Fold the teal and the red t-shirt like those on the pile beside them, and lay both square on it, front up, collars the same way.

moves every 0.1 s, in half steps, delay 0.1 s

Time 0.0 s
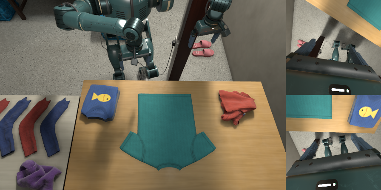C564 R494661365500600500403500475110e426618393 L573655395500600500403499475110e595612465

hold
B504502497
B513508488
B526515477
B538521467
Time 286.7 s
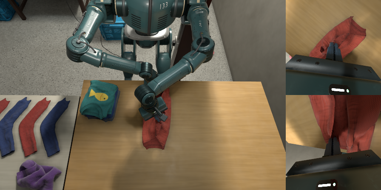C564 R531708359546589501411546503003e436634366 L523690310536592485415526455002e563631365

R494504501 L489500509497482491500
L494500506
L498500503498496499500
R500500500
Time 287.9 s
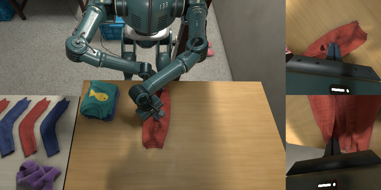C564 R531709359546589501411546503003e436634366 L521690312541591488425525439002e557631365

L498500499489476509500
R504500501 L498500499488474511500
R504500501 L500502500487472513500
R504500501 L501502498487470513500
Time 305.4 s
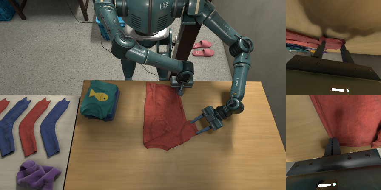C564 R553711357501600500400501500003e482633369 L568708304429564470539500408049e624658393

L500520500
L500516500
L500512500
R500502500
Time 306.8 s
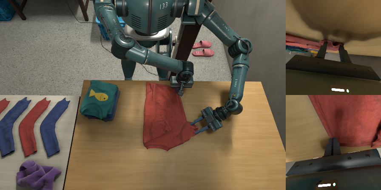C564 R553711357501600500400501500003e482633369 L568710304429564470539499408038e624660392

hold
L501508503
hold
L499508502501500498494
hold
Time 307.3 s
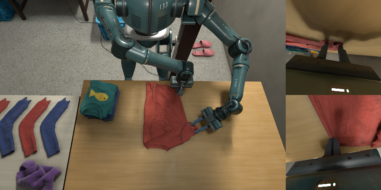C564 R553711357501600500400501500003e482633369 L568710304429564470539500408032e624660392

L501508503
hold
L501508503503500499494
hold
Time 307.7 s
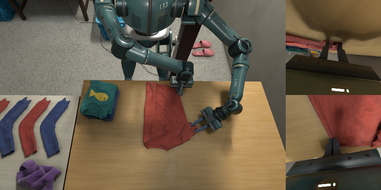C564 R553711357501600500400501500003e482633369 L568710304430564470539499408022e624659392

hold
hold
L501508503501502498494
hold
hold
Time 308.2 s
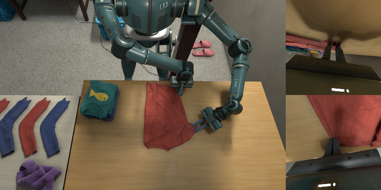C564 R553711357501600500400501500003e482633369 L568710304430564470539499408015e624660392

hold
L501506503503500499495
hold
L502508501
hold
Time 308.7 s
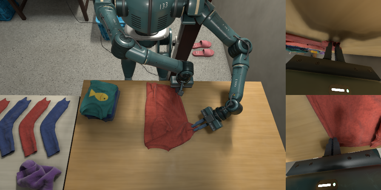C564 R553711357501600500400501500003e482633369 L568710304429564470539500408011e624660392

L501508503501500498497
hold
hold
hold
L502508501501500498497
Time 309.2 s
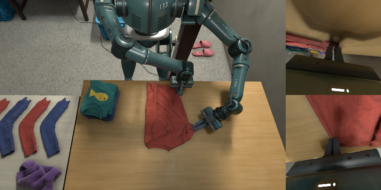C564 R553711357501600500400501500003e482633369 L568710304430564470539500408007e624659392

hold
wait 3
L502506501503500499504
hold
L500508500
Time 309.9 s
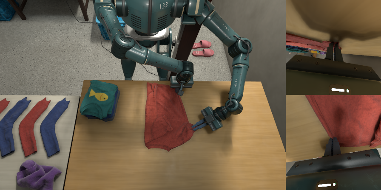C564 R553711357501600500400501500003e482633369 L568710304429564470539500408005e624659392

hold
hold
R500498500 L499500502502504494500
R500494500501500498500 L499492502502506489500
R498492499501500496500 L494482501503508488500
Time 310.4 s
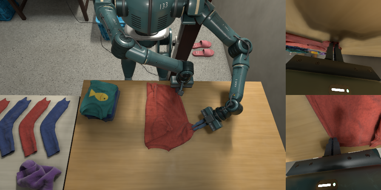C564 R553710358501600500400501500003e482633369 L568710304431566472537500407005e623659392

R497492501 L493478500506508487500
R497492501501500496500 L491476499506508485500
R497492501499500494500 L490476500506508485500
R496492499500500493500 L486476500506510485500
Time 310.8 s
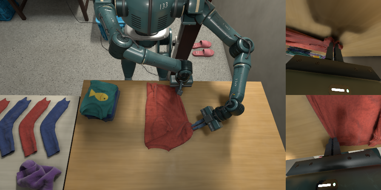C564 R552709357504600500400504500003e480632369 L567706304437574478532500405005e622655389

R494492498500500493500 L480478501505512482500
R493492500500502493500 L478476500505512479500
R493490500500502493500e479486495 L476476500506512477500
R492490502501500491500 L473478501506512477500
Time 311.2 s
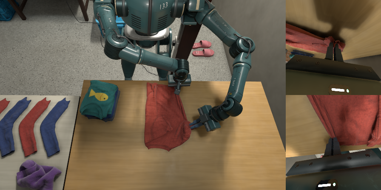C564 R551707358510600500400510501003e475630367 L562700305446583486524499403005e618649384

R490492500501500491500 L469478503506514477500
R488492499500500490500 L464480503505516475500
R488492499501500488500 L463480501504516473500
R488492499501500488500 L458482501504516473500
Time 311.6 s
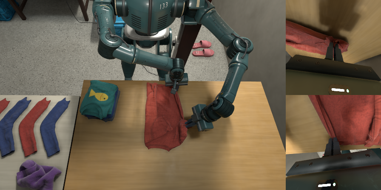C564 R549705358517599500401517501003e470628366 L555696305461592495513500401005e610643377

R486494500501502488500 L457484502502516472500
R486494500501502488500 L456488504501516469500
R486494500501500488500 L454490503501516469500
R486496500501500488500 L453494502500516471500
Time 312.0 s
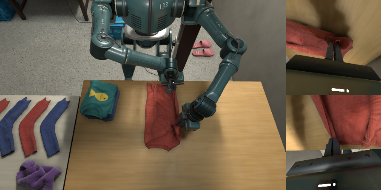C564 R545703357527596500404527502003e460628365 L545693306484599500500500400005e595636369

R486498500502500487500 L453498502499518470500
R486498500502500487500 L452500504499518470500
R483498500499500487500 L453502505497518472500
R484500502499502487500 L457504502495516472500
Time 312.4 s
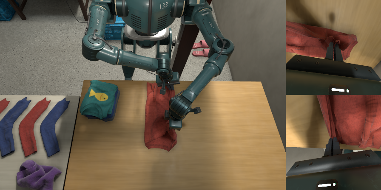C564 R543703357535594501406535502003e454629364 L536693306504600500488500401005e583634366

R486502500501502488500 L459508504495516472500
R487502498501500488500 L459510504495516472500
R487502501501500488500 L462514503495516472500
R489504502501500488500 L466516501494516474500
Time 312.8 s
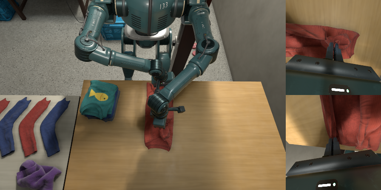C564 R540703357543590500410543502003e446631364 L527694307524597494477500403005e568633364

R490504500501500491500 L469518503494514477500
R491506499501500491500 L473518504493514478500
R493506500501502491500 L477520502492514480500
R493506500500502493500 L478520500493512481500
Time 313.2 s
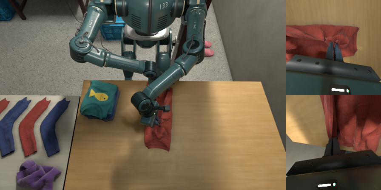C564 R537704358549587501413549503003e440633365 L521698308540591486466500406005e555635365

R494506501500500493500 L480522501492510483500
R496506499500500493500 L484522502492510483500
R496506499499500494500 L490522500494510484500
R497506501499500494500 L492522502495510487500
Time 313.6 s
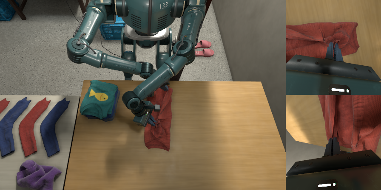C564 R536705358554584500416554503003e436636366 L517703308550584478459500409005e546638367

R498508499 L494522501493510488500
R498508499501500496500 L496520499493508488500
R500506500 L497518501495506489500
L497512501497504493500
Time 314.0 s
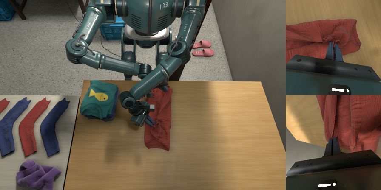C564 R536707357557582500418557503003e434638366 L516708308556577470453500412005e541643369

L500504500
R500500500
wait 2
L503494499
L504490498
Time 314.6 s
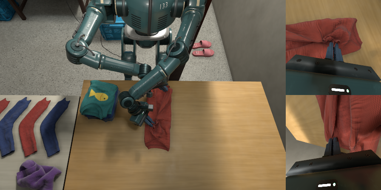C564 R536707358557582500418557503003e434638366 L516709308557576470453500412005e541643369

L507488497
L508488496
L511492495
L512498496
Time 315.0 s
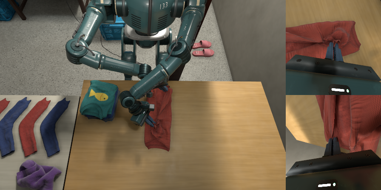C564 R536707358557582500418557503003e434638366 L517706307557576470453500412005e542641368

L512500496
L513502495
L513504495
L512506496
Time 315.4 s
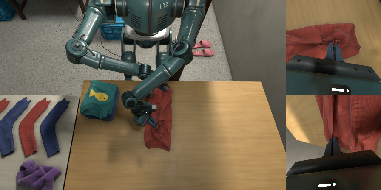C564 R536707357557582500418557503003e434638366 L520706307557576470453500412005e545641368

hold
hold
L500500500
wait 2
R497502501 L494502501
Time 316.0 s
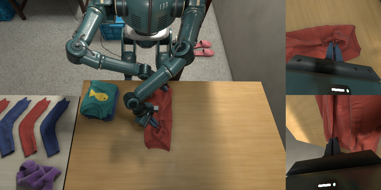C564 R536707357557582500418557503003e434638366 L522707306557576470453500412005e546641367

L486502503
R496504499 L485502504
R496502499500500500510 L488502504500500500510
R496502499500500500504 L492502502500500500504
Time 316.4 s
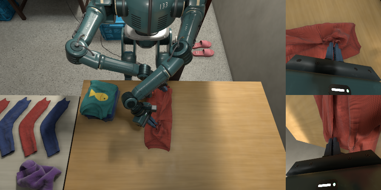C564 R535708357557582500418557503003e434638366 L519707307557576470453500412005e544641368

R497500501 L497500501500500500508
R497498501500500500496 L499498502
R496498499500500500511 L499498502500500500513
R496496499
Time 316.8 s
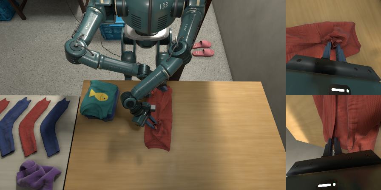C564 R535708358557582500418557503011e433638366 L519707307557576470453500412021e543642368

R496496499500500500505 L498498499500500500509
R496494499 L497496501
R496494499500500500505e497492501 L496494502500500500509
R497492501e497488501 L496494502e497494501
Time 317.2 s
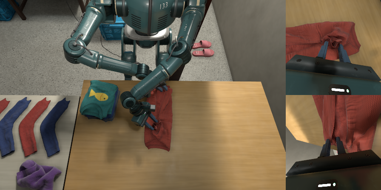C564 R533707357557582500418557503024e432638367 L518706307557576470453500412038e543642368

R497490501500500500504 L496494502500500500508
R494488501 L493492503
R494484501500500500503 L492488504500500500505
R493482500499500502500 L491488506
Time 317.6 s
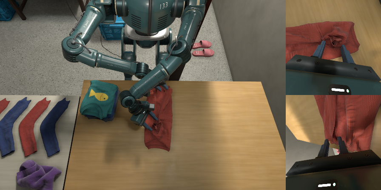C564 R532704358557582500418557503032e431636367 L517705308557576470453500412054e542640369

R490482500498500503500 L489486505
R483482503497502508500 L487484505
R477480506495502511500 L486480507
R473478508494500513500 L483476510
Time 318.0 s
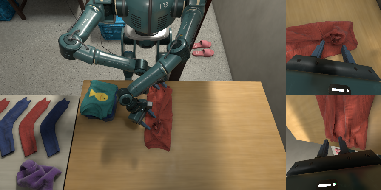C564 R530700358553585498416553503032e430632368 L514702309557576470453500412055e541639369

R472478510495500511500 L482476509
R481486507497500508500 L488486507
hold
hold
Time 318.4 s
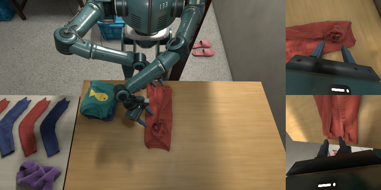C564 R525697360547588495412548501032e428626369 L512698311557577470453500412055e539636369

L501500498
hold
R499500502 L500498500500502500500
R492496502499500504500 L510490500502506504500
R483492503497500508500 L520478499506512506497
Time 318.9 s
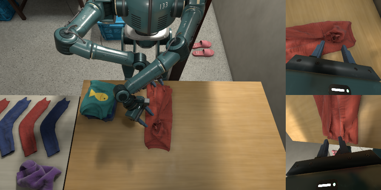C564 R525697360547588495412548501032e428626369 L512698311557576470452500412055e540636369

R478490507496502509500 L527472499507516507500
R476490508496502509500 L529470503509518508497
R474490506496500509500 L531470504510520510500
R472490505495500511500 L532470507509520511497
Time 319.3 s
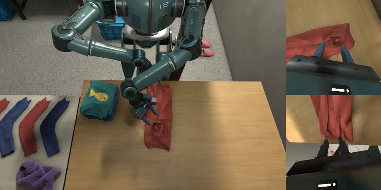C564 R521695361542590493409542501032e427622370 L517692311549581467443502418050e552629366

R471490507495502511500e496472509 L533470508509522511500
R471490507494502513500 L532470510509524511500
R474490506495500514500 L533474512512524511500
R475490505495502514500 L533478515514524512495
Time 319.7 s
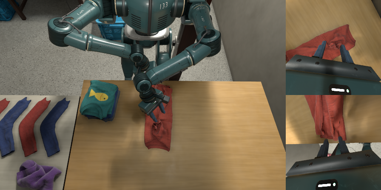C564 R515692362534593489406534500032e425617372 L524686313537587466430502429047e568621366

R478492504494502513500 L535482516513526513500
R481492504494500513497 L533486520511526512500
R483494503495500514500 L531494521512528511500
R486496503497502512500 L528498523510528510496
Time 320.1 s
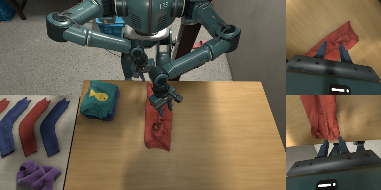C564 R510690363525596484403525500032e426612373 L531681316522592468417501444042e584618368

R489498502 L529502529508528510500
R489498502498500503500 L527502538506528509500
R492498502498500503500 L526504547504528508500
R493496500498500503500 L526506551506528506496
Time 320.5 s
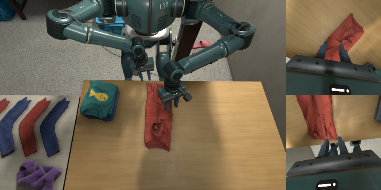C564 R507690364519597482402519500029e426610374 L537681323509595471407497463038e599619373

R494498501498500503500 L523510555506526506500
R494498501498502503500 L520512559506526506500
R494498501 L519512561506526506500
R496498499501500503500 L517514560506524506497e547508534
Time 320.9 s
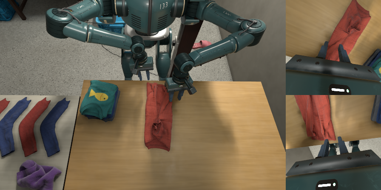C564 R505689364516597480401517500029e426609374 L543684337497596473401493485034e614622382

R496500499499500504500 L516516559506520506500e542508534
L512516557504520505500e541510532
R499500502499500502500 L512518554504518505500e533512530
R500500500499500502500 L509516547504516505500
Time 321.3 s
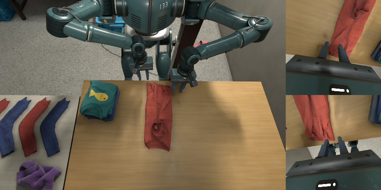C564 R505689364514597480401515500029e427608374 L546686348489597477401489499031e621623387

L505510528
R500498500 L502504508
hold
L500500500
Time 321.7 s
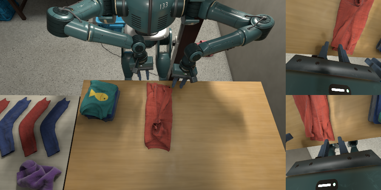C564 R505689364514597480401514500029e428608374 L547689354486597479401487506031e625625391

R501500496
R506500477
R510500456499500502500
R513500441
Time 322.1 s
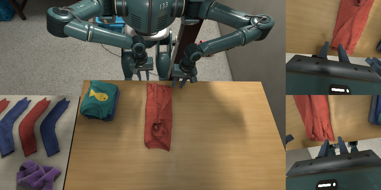C564 R505689361514597480401514500029e428609374 L547689354486597479401487506031e625625391

R514500432499498502500e521508490
R516500426501498503500e525508488
R518500420499498504500
R518500416
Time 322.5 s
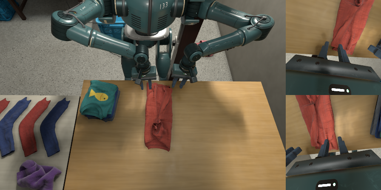C564 R508689348512597480401512500029e432611372 L547689354486597479401487506031e625625391

R519502411499498502500
R519504411
R519508414497500501500
R518514416496500502500
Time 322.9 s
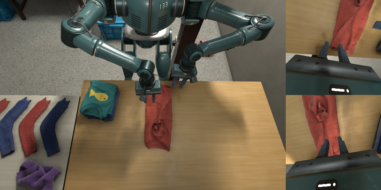C564 R512689330510597480401510498029e439616368 L547689354486597479401487506031e625625391

R518518420
R516522426
R515524431
R514524440499500502500
